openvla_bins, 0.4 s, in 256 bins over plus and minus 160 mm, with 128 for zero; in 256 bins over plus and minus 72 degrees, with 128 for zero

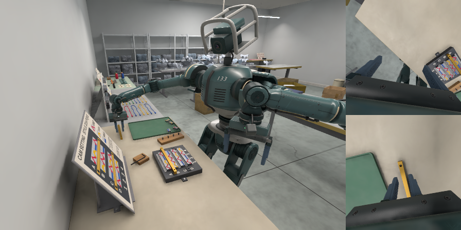R -352 100 1134, 1 93 37, -93 15 -34, 28. L 238 132 574, 0 93 38, -82 -22 53, 110. Base. Camera 574, 0 -92 -38

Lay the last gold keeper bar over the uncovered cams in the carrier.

127 130 129 128 127 128 64 128 128 128 128 128 128 255 128 128 128
